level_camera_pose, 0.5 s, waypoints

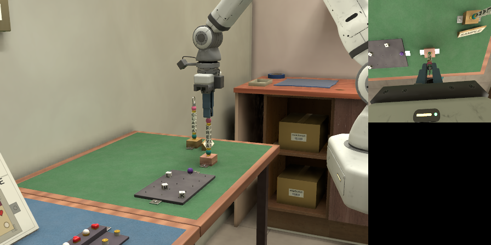R 68 271 1332, 0 100 0, 41 0 91, 12. Base. Camera 430, 0 22 98, 100 2 0
R517568583500600500541500591012 B500500500

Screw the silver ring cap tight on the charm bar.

R517568583499600500541500591027
